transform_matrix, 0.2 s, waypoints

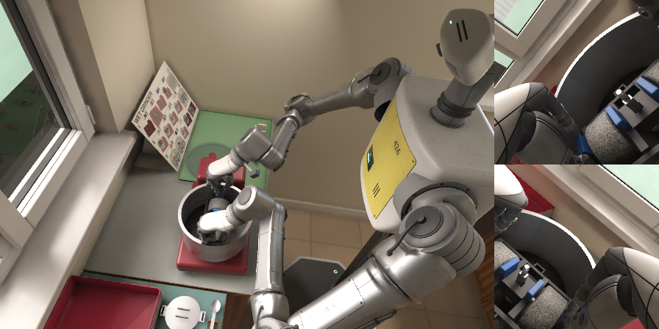R 528 -81 211, -5 4 -100, 98 19 -5, 0, tips 17 39 135, 18 56 136, 7 47 80, -11 43 71. L 523 94 191, 0 20 -98, -100 -2 -1, 12, tips 15 -31 133, 16 -70 135, 7 -49 68, -11 -47 60. Base. Camera 433 550 1101, 2 -65 -76, -99 -12 8
right matrix: -0.186 0.981 -0.054 0.528 0.981 0.189 0.043 -0.081 0.053 -0.045 -0.998 0.211; gripper: 0.000; thumb: 0.017 0.039 0.135; index: 0.018 0.056 0.136; middle: 0.007 0.047 0.080; ring: -0.011 0.043 0.071
left matrix: 0.018 -1.000 0.004 0.523 -0.979 -0.017 0.205 0.094 -0.205 -0.008 -0.979 0.191; gripper: 0.012; thumb: 0.015 -0.031 0.133; index: 0.016 -0.070 0.135; middle: 0.007 -0.049 0.068; ring: -0.011 -0.047 0.060
base: 0.000 0.000 0.000

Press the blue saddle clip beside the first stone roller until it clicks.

right matrix: -0.186 0.981 -0.054 0.528 0.981 0.189 0.044 -0.081 0.053 -0.045 -0.998 0.207; thumb: 0.018 0.045 0.135; index: 0.018 0.055 0.136; ring: -0.011 0.043 0.070
left matrix: 0.018 -1.000 0.004 0.523 -0.979 -0.017 0.205 0.093 -0.204 -0.007 -0.979 0.188; gripper: 0.000; thumb: 0.019 -0.045 0.130; index: 0.018 -0.057 0.131
